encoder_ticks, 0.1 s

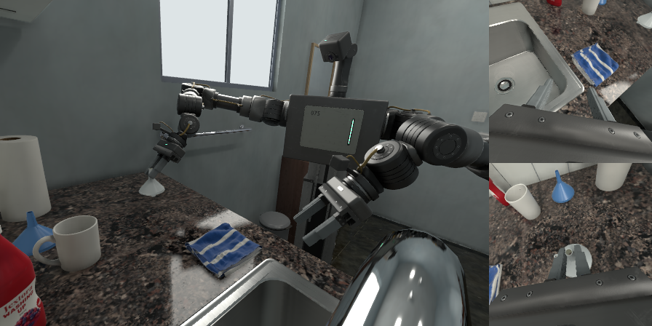R joints 113 68 -116 115 -58 -34 -35, 580 -485 120, 68 -19 -71, -28 -96 0, 16. L joints 84 27 -76 90 -56 -5 -93, 648 39 135, 34 -62 -71, -88 -48 0, 66. Torso joints 743. Camera 1088 99 396, -86 -41 -29, -45 89 7
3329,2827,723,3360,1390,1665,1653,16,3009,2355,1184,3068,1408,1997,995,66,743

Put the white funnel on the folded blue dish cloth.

3325,2757,716,3385,1404,1663,1681,10,3009,2355,1184,3068,1408,1997,995,66,743
